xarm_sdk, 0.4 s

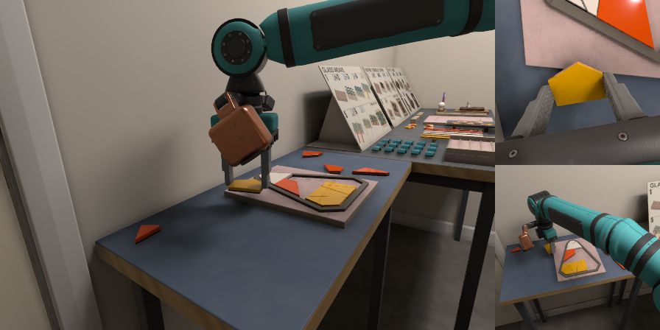R 625 535 53, 1 0 -100, -83 -56 -1, 60. Camera 229 828 229, 77 -57 -29, -61 -79 -4
arm.set_servo_cartesian([625.1, 535.3, 53.2, -179.6, 0.0, -55.6])
arm.set_gripper_position(463)

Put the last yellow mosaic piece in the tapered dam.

arm.set_servo_cartesian([575.6, 410.7, 54.4, -179.7, -0.5, -67.9])
arm.set_gripper_position(389)
